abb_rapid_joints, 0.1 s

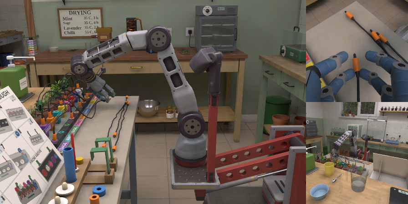R joints -1 15 98 -30 93 -135, 716 -121 851, -37 -51 -77, -79 61 -2, 29, tips 18 -22 147, 18 22 146, -18 10 146, -18 -12 147. Torso joints 77. Base. Camera 437 1382 1295, 3 -95 -30, -100 -2 -2
MoveAbsJ [-0.9,15.0,98.0,-30.4,92.7,-135.3], vmax, fine, tool0;
g_MoveTo 28.9;
Set_thumb [18.5,-22.5,146.7];
Set_index [18.4,22.4,146.3];
Set_middle [-18.4,10.4,146.3];
Set_ring [-18.4,-11.6,147.1];
Set_torso [77.1];
Set_base [0.0,0.0,0.0];

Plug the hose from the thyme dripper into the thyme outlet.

MoveAbsJ [-1.4,16.4,99.6,-32.3,91.4,-136.0], vmax, fine, tool0;
g_MoveTo 29.1;
Set_thumb [18.5,-22.6,146.7];
Set_index [18.4,22.6,146.3];
Set_middle [-18.4,4.8,143.9];
Set_ring [-18.4,-4.9,144.7];
Set_base [-0.1,0.2,0.0];
